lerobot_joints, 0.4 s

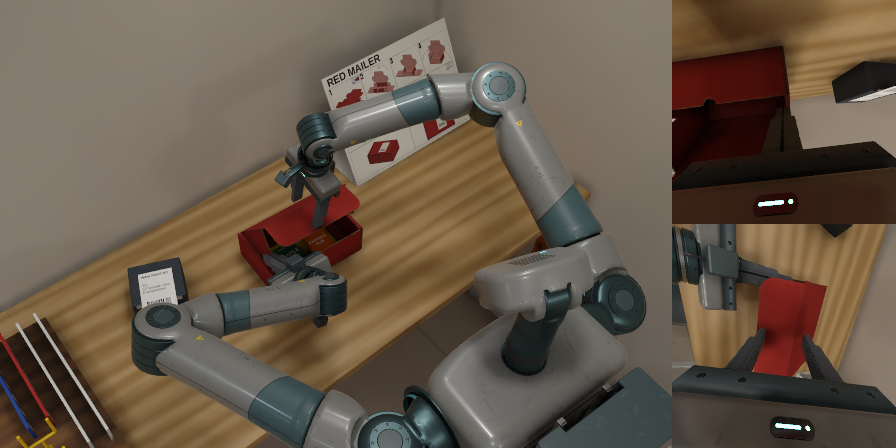R joints 118 11 -110 88 -72 74 -20, 647 18 220, 19 1 -98, 98 4 19, 68. L joints 91 31 -110 130 19 -93 111, 652 117 110, 87 3 -49, -4 100 -1, 2. Torso joints 625. Base. Camera -232 549 1413, 52 -36 -77, -57 -82 0
{"right_j1.pos": 117.7, "right_j2.pos": 10.6, "right_j3.pos": -109.5, "right_j4.pos": 88.1, "right_j5.pos": -72.2, "right_j6.pos": 74.5, "right_j7.pos": -19.8, "right_grip.pos": 53, "left_j1.pos": 91.1, "left_j2.pos": 30.6, "left_j3.pos": -110.4, "left_j4.pos": 130.3, "left_j5.pos": 19.1, "left_j6.pos": -93.4, "left_j7.pos": 110.6, "left_grip.pos": 1, "t1.pos": 624.7, "forward.pos": 0.0, "left.pos": 0.0, "turn_left.pos": 0.0}

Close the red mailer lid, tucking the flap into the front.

{"right_j1.pos": 117.9, "right_j2.pos": 11.4, "right_j3.pos": -109.0, "right_j4.pos": 85.8, "right_j5.pos": -71.5, "right_j6.pos": 76.0, "right_j7.pos": -22.9, "right_grip.pos": 53, "left_j1.pos": 91.3, "left_j2.pos": 30.5, "left_j3.pos": -110.1, "left_j4.pos": 129.9, "left_j5.pos": 20.4, "left_j6.pos": -93.1, "left_j7.pos": 110.2, "left_grip.pos": 0, "t1.pos": 624.5, "forward.pos": 0.0, "left.pos": 0.0, "turn_left.pos": 0.0}
